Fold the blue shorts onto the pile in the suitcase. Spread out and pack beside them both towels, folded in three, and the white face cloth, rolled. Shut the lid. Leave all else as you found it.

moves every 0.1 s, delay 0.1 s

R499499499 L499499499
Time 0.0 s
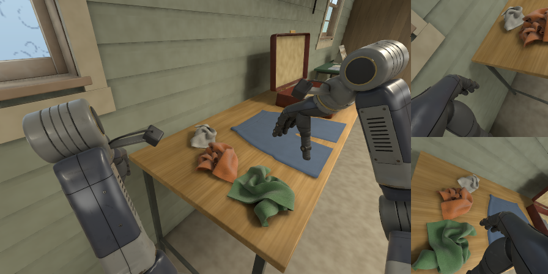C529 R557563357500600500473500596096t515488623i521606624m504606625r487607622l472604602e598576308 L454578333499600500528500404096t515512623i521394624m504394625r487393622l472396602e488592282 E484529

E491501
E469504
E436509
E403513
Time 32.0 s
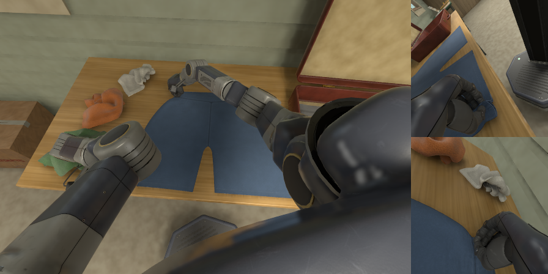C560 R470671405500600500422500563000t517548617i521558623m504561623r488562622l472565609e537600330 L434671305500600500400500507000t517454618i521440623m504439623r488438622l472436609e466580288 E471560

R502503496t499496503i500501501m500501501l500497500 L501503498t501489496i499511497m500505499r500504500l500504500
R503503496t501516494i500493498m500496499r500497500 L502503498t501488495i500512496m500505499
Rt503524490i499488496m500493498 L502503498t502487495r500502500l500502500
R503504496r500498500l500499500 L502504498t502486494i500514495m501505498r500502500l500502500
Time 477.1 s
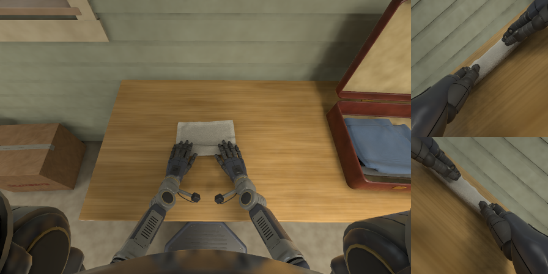C560 R524697327490592539477460589030t556604574i527643596m505655600r482645597l460623585e559626218 L481696327509592539481540411029t555396574i527356597m504349605r482355597l460376585e447625219 E501560

R500500504 L500500504
R500500505 L500499504
R500500505 L500499504
R500500505 L500500505
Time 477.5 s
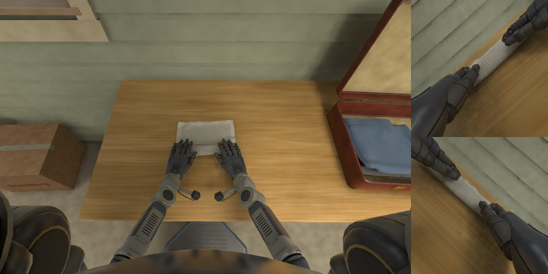C560 R524697329490592539477460589030t556604574i527643596m505655600r482645597l460623585e559626220 L481697329509592539481540411029t555396574i527356597m504349605r482355597l460376585e448626220 E501560

R500499505 L500500506
R500499506 L500499507
R500500507 L499499507
R500500507 L499500507
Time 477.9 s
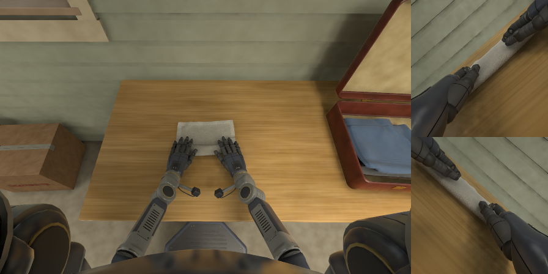C560 R524697332490592539477460589030t556604574i527643596m505655600r482645597l460623585e558627222 L481697332509592539481540411029t555396574i527356597m504349605r482355597l460376585e449626222 E501560

R500499508 L500499507
R500499508 L500499508
R500499508 L500500508
R499499509 L500499509
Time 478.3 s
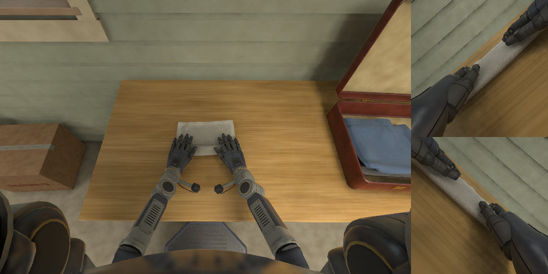C560 R525697336490592539477460589030t556604574i527643596m505655600r482645597l460623585e557628225 L480697336508592539481540410029t555396574i527356597m504349605r482355597l460376585e450627225 E501560

R499500509 L500499510
R500499510 L500499510
R500499510 L500499510
R500500510 L500499510
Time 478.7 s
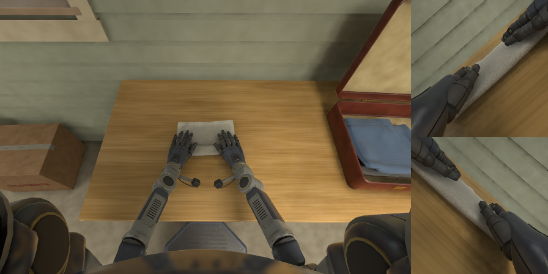C560 R525697341490592539477460589030t556604574i527643596m505655600r482645597l460623585e555629230 L480697341509591539481540411029t555396574i527356597m504349605r482355597l460376585e453628230 E501560

R500499510 L499500509
R500499506 L499499506
hold
hold
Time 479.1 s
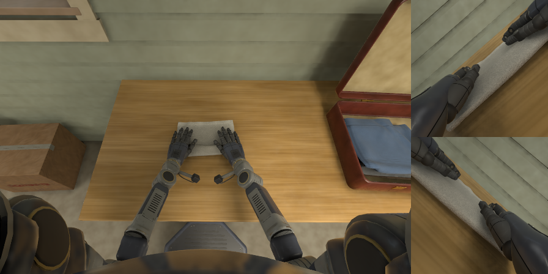C560 R524697344490592539477460589030t556604574i527643596m505655600r482645597l460623585e555630232 L480697344509591539481540411029t555396574i527356597m504349605r482355597l460376585e453629232 E501560

hold
hold
hold
R499500499
hold
